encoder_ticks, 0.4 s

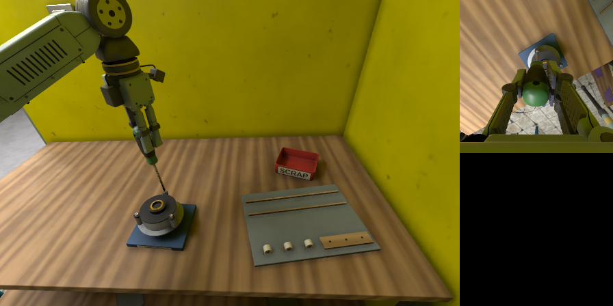R joints -67 111 68 85 69 112 -9, 695 173 252, 0 0 -100, -30 -95 0, 31. Torso joints 607. Base. Camera 359 -165 511, 75 30 -58, 33 -94 -6
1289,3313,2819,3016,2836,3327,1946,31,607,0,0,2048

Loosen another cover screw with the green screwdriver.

1292,3318,2826,3009,2833,3323,2560,22,607,0,0,2048
